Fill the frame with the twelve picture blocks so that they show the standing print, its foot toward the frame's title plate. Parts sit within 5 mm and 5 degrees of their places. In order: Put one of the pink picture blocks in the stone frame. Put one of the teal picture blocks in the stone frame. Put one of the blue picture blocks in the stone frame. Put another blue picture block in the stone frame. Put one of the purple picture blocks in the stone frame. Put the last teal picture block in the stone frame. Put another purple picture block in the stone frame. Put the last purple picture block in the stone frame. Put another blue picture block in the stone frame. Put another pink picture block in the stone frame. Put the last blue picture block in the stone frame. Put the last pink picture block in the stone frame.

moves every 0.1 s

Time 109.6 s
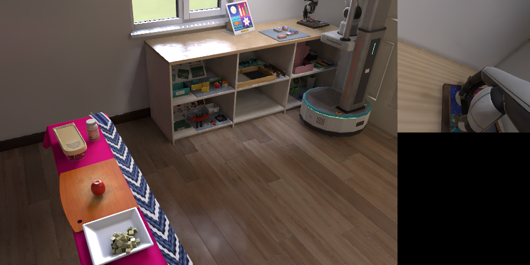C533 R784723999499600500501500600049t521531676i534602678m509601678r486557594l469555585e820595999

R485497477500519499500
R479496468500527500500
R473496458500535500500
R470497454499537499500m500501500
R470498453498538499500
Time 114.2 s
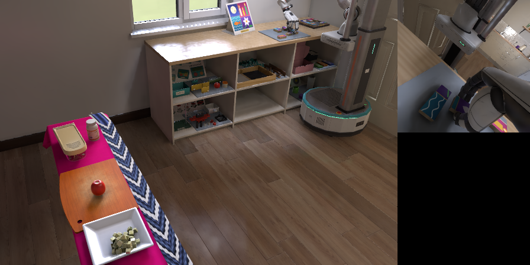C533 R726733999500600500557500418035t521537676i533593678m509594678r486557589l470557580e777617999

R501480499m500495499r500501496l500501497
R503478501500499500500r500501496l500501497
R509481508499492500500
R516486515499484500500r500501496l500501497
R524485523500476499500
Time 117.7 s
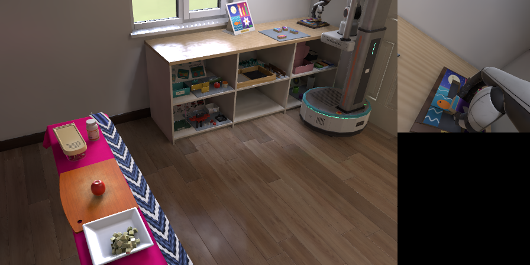C533 R807722999500600500462500593035t521537676i534593678m509593678r485560580l469560572e831592999

R513506513500487500500
R513506512501488501500
R508504507501492501500
hold
hold
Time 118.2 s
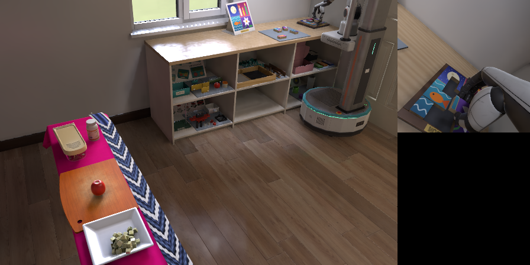C533 R812725999499600500446500584035t521537676i534593678m509593678r485560580l469560572e834596999

hold
hold
R501499499
R500500499
R500501499500501500500
R499504499
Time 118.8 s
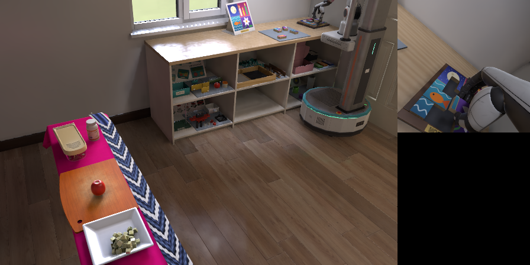C533 R812725999499600500447499585035t521537676i534593678m509593678r485560580l469560572e834596999

R500508499
R500511499
R501512499
R500510499
R499506498
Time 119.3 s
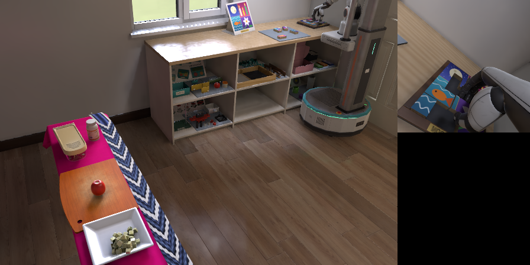C533 R812731999499600500447499585035t521537676i534593678m509593678r485560580l469560572e834598999

R499503497
hold
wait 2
R500499499t500505499i499497499m500498499
R500499499500500501500t500501500i500499500m500499500
Rt500499500i500501500m500501500
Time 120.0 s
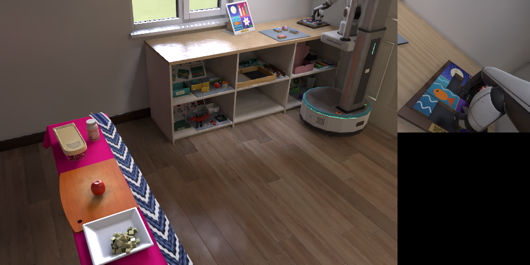C533 R811732999498600500448499585036t521536676i534593678m509593678r485560580l469560572e834598999

R500499499500500499500t500499500i500502500m500502500
Rt500498500i500503500m500503500
Rt500498500i500503500m500503500
R501498499t500494500i500508500m500507500r500498503l500499502
R500496499t500496500i500506500r500497509l501497507
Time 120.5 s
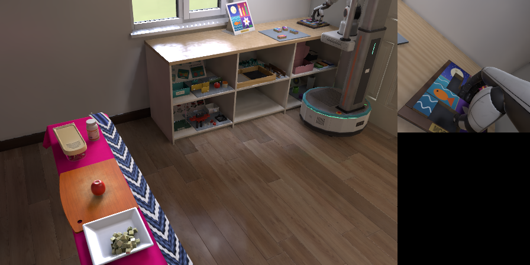C533 R811732999499600500447500585045t521532677i534598678m509599678r486560580l468559573e834598999

R500489499t500499500r500498508l501498505
R498483499l501498508
R490485498r500500503
R478492496r500500503l501498504
R465495494500501500500r500500503l501500502
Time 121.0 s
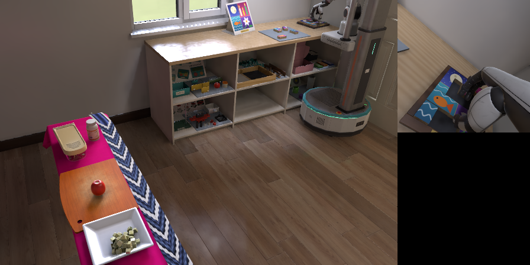C533 R808726999499600500448499585050t521531677i534602678m509602678r486557590l469556582e832596999

R454494493r500500503l501500502
R448493491r500500503
R445493489501501500500
R446493488
R448493487
